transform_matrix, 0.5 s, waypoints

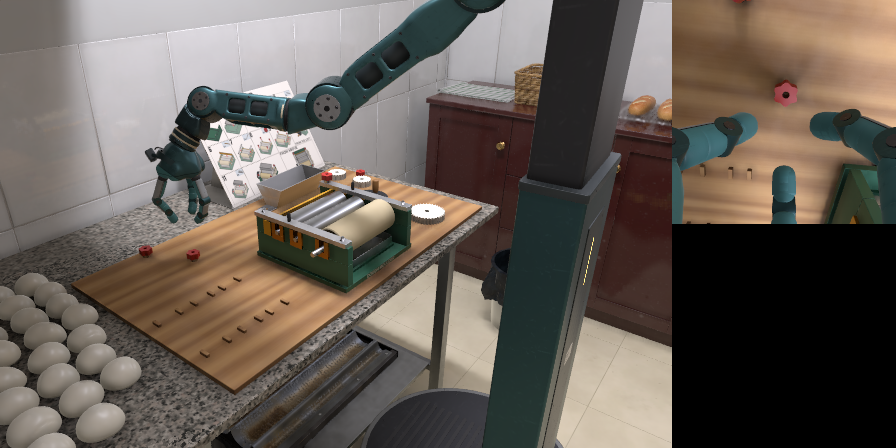R 591 273 131, -1 0 -100, -45 -89 0, 44, tips 0 -30 152, 26 15 152, -26 15 152. Base. Camera -318 969 644, 53 -72 -44, -81 -58 -1
matrix: 0.893 -0.451 -0.006 0.591 -0.451 -0.893 0.002 0.273 -0.006 0.001 -1.000 0.131; gripper: 0.044; thumb: 0.000 -0.030 0.152; index: 0.026 0.015 0.152; middle: -0.026 0.015 0.152
base: 0.000 0.000 0.000

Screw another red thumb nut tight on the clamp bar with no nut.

matrix: 0.887 -0.462 -0.002 0.594 -0.462 -0.887 -0.006 0.271 0.001 0.006 -1.000 0.058; thumb: 0.000 -0.031 0.153; index: 0.026 0.015 0.153; middle: -0.025 0.014 0.152
